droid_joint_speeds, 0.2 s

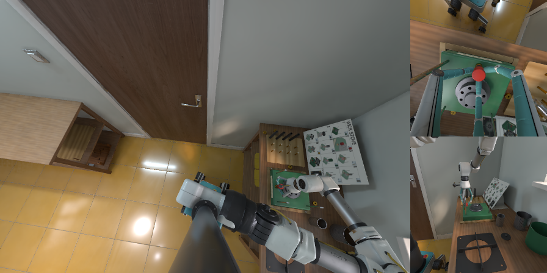R joints 31 102 -60 123 -98 60 -151, 272 -424 104, 0 0 -100, 100 -5 0, 28, tips 0 -20 198, 18 10 198, -18 11 199. Torso joints 437. Base. Camera 30 10 1137, 34 15 -93, 39 -92 -1

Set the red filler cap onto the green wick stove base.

[-0.08, -0.11, -0.07, -0.06, -0.15, -0.09, 0.07, 0.92, 0.000, 0.000, 0.000, 0.000, 0.000, 0.000, 0.000, 0.000, 0.000, 0.000, 0.000, 0.000, 0.00]
